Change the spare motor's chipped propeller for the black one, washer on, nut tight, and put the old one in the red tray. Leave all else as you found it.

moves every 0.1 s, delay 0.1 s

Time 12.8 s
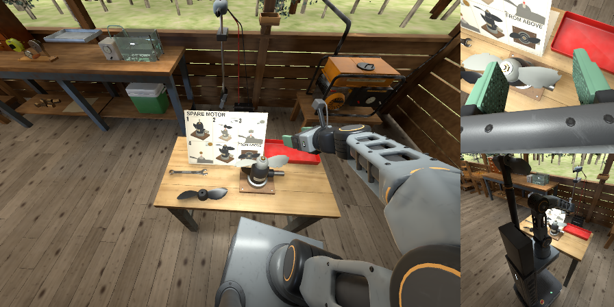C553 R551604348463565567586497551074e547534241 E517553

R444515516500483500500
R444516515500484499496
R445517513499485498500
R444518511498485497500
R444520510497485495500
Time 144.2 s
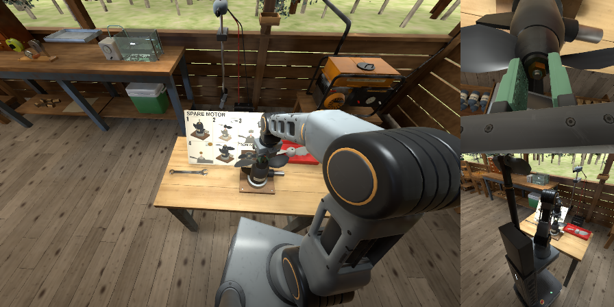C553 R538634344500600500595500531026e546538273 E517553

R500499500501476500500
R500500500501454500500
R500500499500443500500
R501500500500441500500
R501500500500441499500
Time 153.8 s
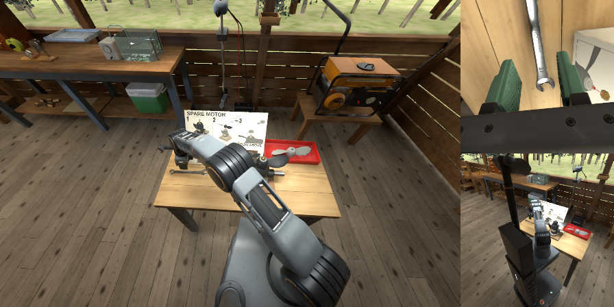C553 R445673359497600500503500600042e498588302 E517553

R500512500
R500504500
hold
hold
R501507500500499500495
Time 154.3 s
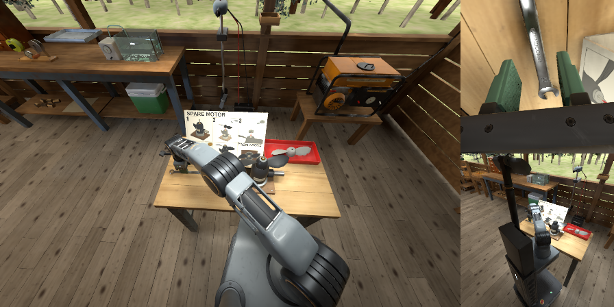C553 R445676360500600500504500600042e497592303 E517553

R502515500500499500493
R501520500500499500500
R501519500
R500516499
R500511499
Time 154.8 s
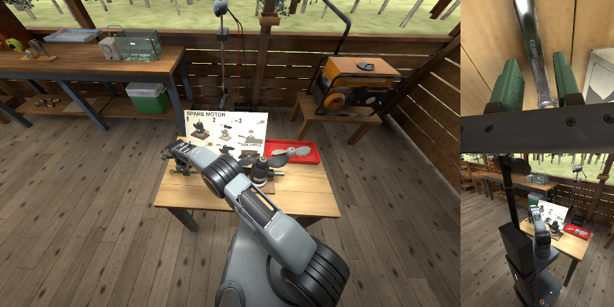C553 R445685359500600500502500600035e496597304 E517553

R500505500
hold
hold
hold
R500500500500500500464
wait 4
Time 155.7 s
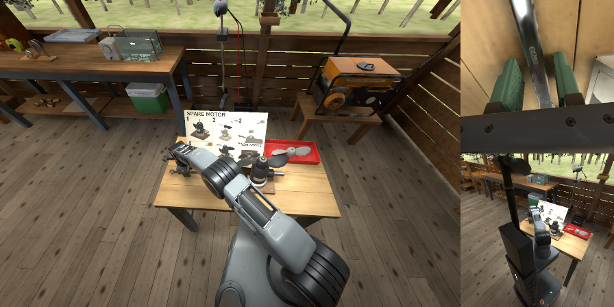C553 R445687359500600500502500600030e496598304 E517553

hold
hold
hold
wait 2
R501492500
R504484501
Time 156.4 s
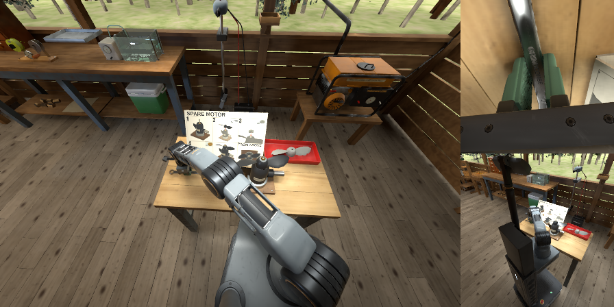C553 R445686359500600500502500600017e497597304 E517553

R513476505
R523471509
R532466512
R538463513
R541462513
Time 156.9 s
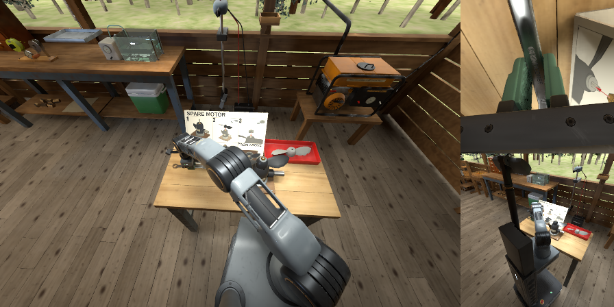C553 R459670364500600500502500600017e505581304 E517553

R542462512
R542463510
R543462508
R543462506500501500500
R543462504500503500500
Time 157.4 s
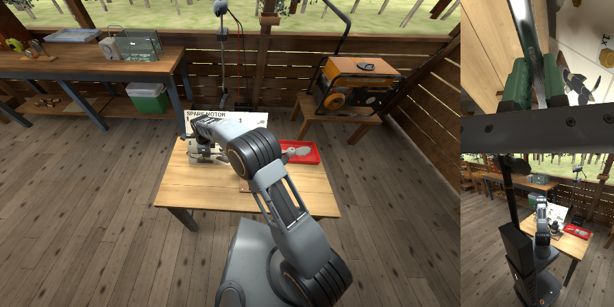C553 R481650368499600500503500600017e519564301 E517553

R543463501500508499500
R543463498500514499500
R542464492499521500500
R540467487499526500500
R532477482499526499500
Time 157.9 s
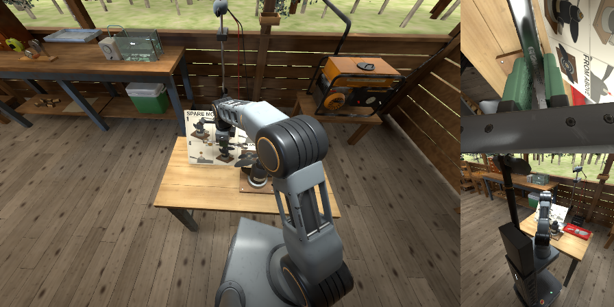C553 R503631365499600500533500594017e532549292 E517553

R523488480500522499500
R514502483500513500500
R508511488
R507513493
R508509496
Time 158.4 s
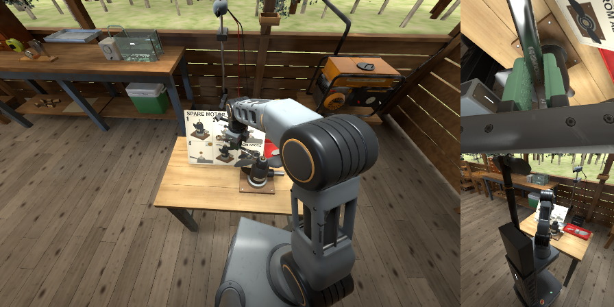C553 R511632357499600500551500586017e536545285 E517553

R506504498
hold
hold
hold
hold
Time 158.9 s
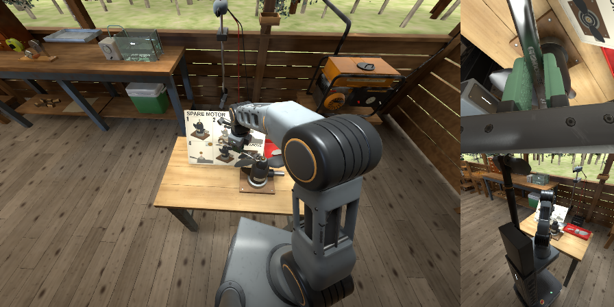C553 R513633357499600500551500586017e537544285 E517553

R502499500
R505499499
R506500498
R507500498
R506499498
R505499498
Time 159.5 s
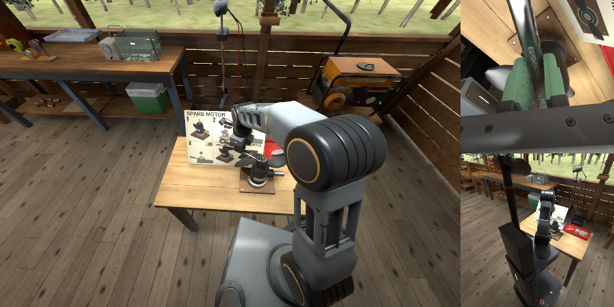C553 R515633356499600500551500586017e538544284 E517553

R505500498
R506500498
R506500498
R505499498
R506499498
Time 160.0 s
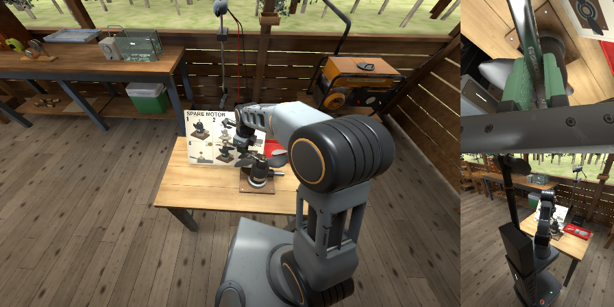C553 R518633355499600501551500586017e539543283 E517553

R508499498
R510500497
R501500499
hold
R501499499500500499500
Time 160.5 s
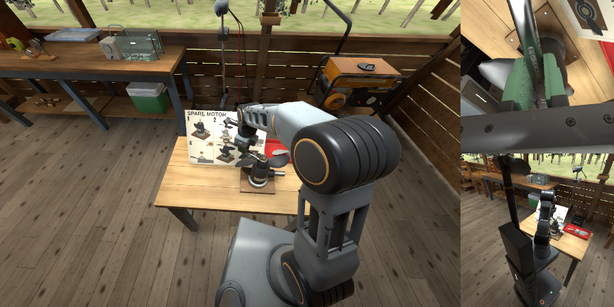C553 R518633356499600500551500586017e539543284 E517553

hold
R502499499
hold
R502500500499502499500
R504500503499506499500
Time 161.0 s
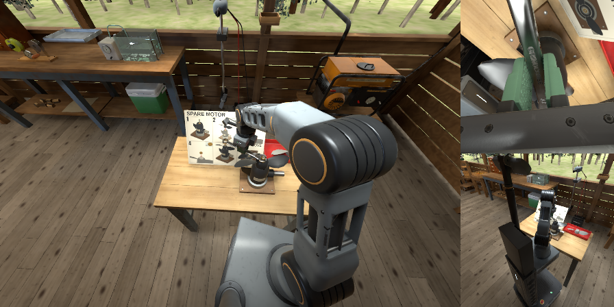C553 R518633356499600501553500585017e539543283 E517553

R506500506499510499500
R507499507499511499500
R507499506500512500500
R507499506500512500500
R507499506500511499500
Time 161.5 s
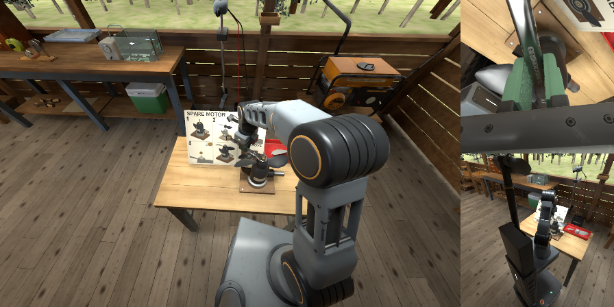C553 R520633359499600500567501575017e539545286 E517553

R507499505500509499500
R506499504500507499500
R505499502500506499500
R505499502
R504499501500504499500
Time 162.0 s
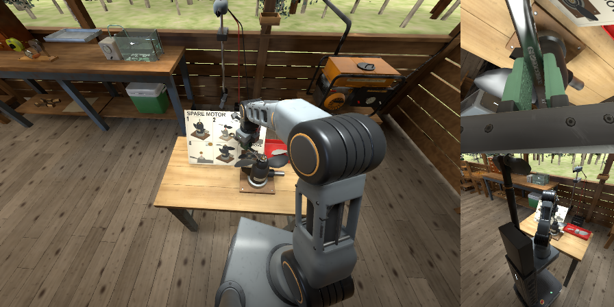C553 R522633361499600500573500568017e540545287 E517553

R504499501500504499500
R505499502500504499500
R505499502500504500500
R505499502500504500500
R505499501500504499500
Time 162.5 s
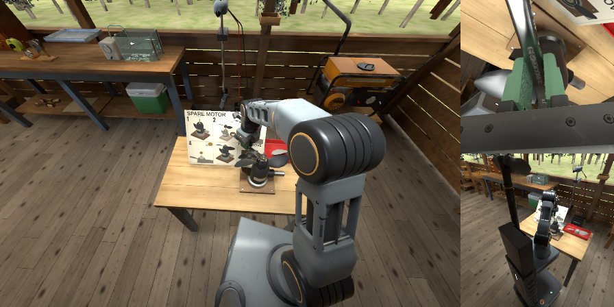C553 R523633361499600500576501565017e540545288 E517553

R505499501500504499500
R505499502500504499500
R505499502500505499500
R506499502500505499500
R507499503500507500500
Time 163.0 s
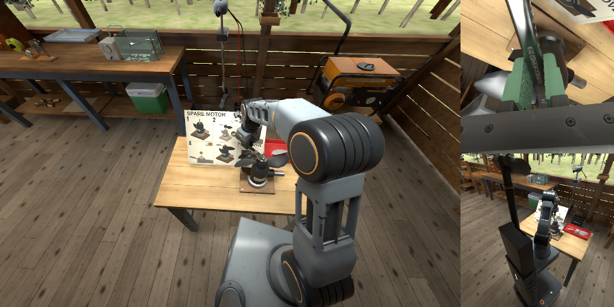C553 R523633362499600500578500563017e540546288 E517553

R508499503500508500500
R508499503500508499500
R508499503500508499500
R508499503500509499500
R508499503500508499500
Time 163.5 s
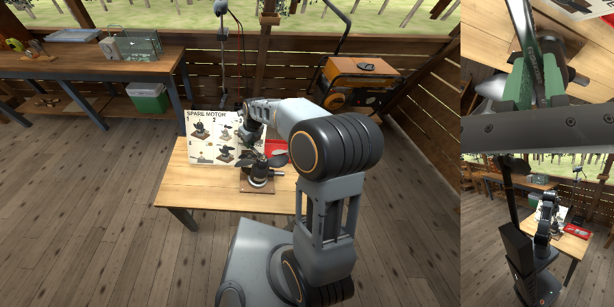C553 R525633364499600500584501554017e541546289 E517553

R507499502500506499500
R506499501500505499500
R506499501500505499500
R506499501500505499500
R506499501500505499500
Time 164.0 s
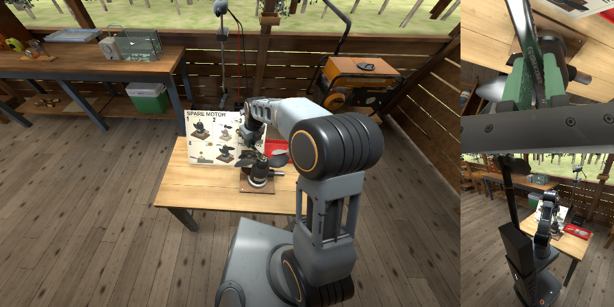C553 R526633364499600500587501550017e541546289 E517553

R507499502
R501499500500500500500
hold
hold
hold
hold
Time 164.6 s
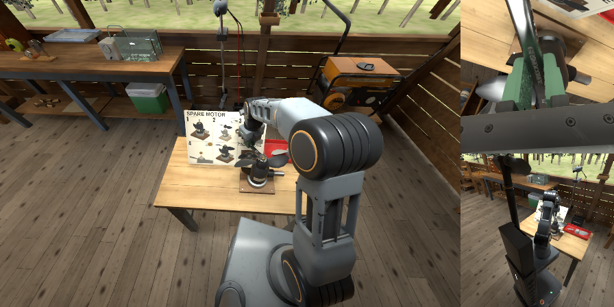C553 R526633364499600500586501551017e541546289 E517553

hold
R500500499500499500500
R498500499500497500500
R495500501500497500500
R492499504
R491499506
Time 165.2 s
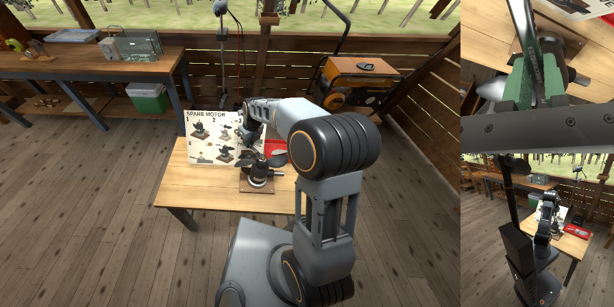C553 R523633365499600500584501554017e540547290 E517553

R490498508
R488494509500499500500
R486491510500497500500
R479492513501491500500
R470497515500485500500
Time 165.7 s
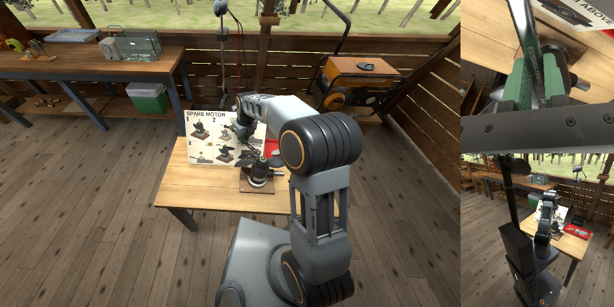C553 R516630370499600500580501560017e537550294 E517553

R459505514500480500500
R451513512501478500500
R448520506501479500500
R447524501500480500500
R449528496500482500500
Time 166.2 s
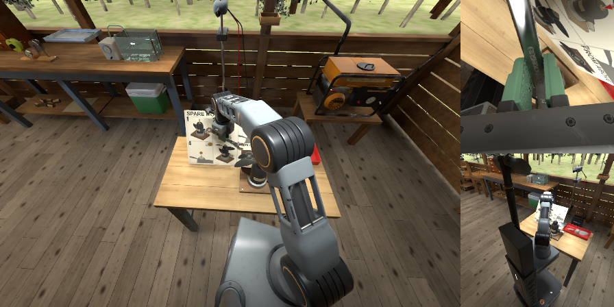C553 R491638376500600500552500585017e524562302 E517553

R451531492501483500500
R453533488501484500500
R455534486500485500500
R457536484500486501500
R459538483500487501500
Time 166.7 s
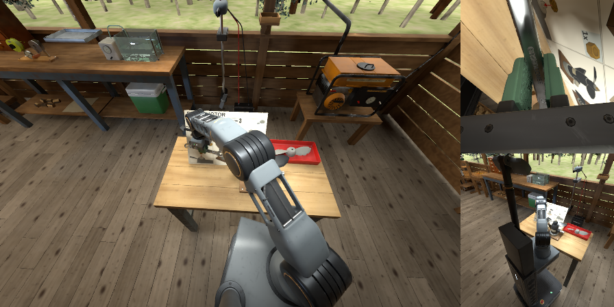C553 R466656370500600500525500597017e510575305 E517553

R461539481500488500500
R464541481501488500500
R469541482501490501500
R475540484500492501500
R485533489500495500500
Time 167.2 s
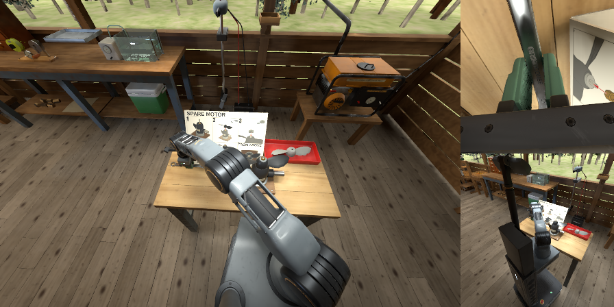C553 R448678361500600500505500600017e498592304 E517553

R493525495
R498515498
R500510499
hold
R500501500
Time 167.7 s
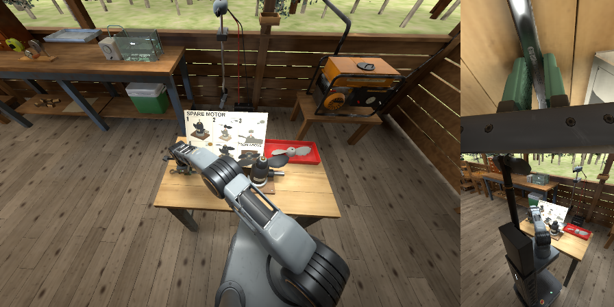C553 R446686359500600501504499600017e496598304 E517553

hold
hold
R501500500500500500519
hold
hold
R500500500
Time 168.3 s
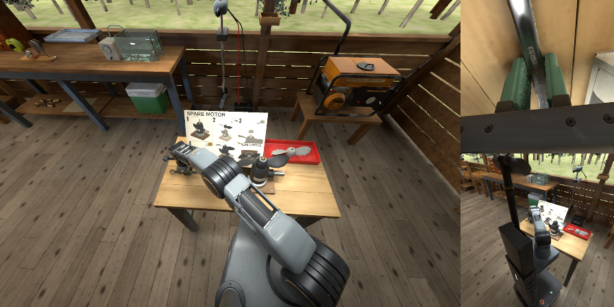C553 R446687360500600501504499600033e496598304 E517553

hold
hold
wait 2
R500491500
R500482501501499500511
R498470504508493499500
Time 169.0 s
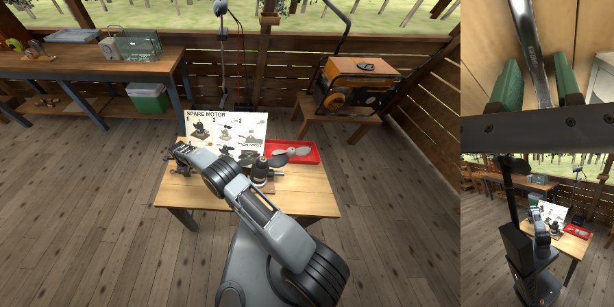C553 R446684360500600501504499600036e497595303 E517553

R496461508516487497538
R493453513524481494500
R490449518528478491540
R487447519529477488538
R487448519529478486500
